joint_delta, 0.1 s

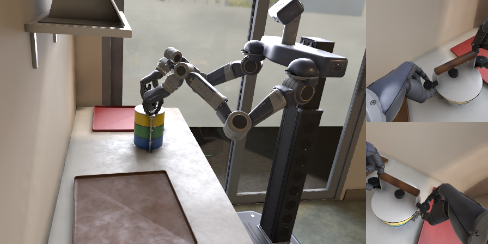R joints 33 64 -49 86 44 -85 38, 612 -165 195, 2 26 -97, 100 -7 0, 10, tips 15 29 124, 15 65 126, 7 43 67, -9 40 60, -21 40 54. L joints 9 68 -48 73 37 -83 43, 626 1 194, -3 -24 -97, -100 7 1, 11, tips 17 -28 124, 16 -65 125, 6 -43 67, -9 -41 60, -21 -40 54. Torso joints 563. Base. Camera 888 1340 706, -27 -89 -37, -96 26 9

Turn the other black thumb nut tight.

R440504475531329390786490t501509497i502488497m500500497r500501498l500500499 L513521541400691542163489t498490498i501508498m500500498r499499498l500499498 B500500500
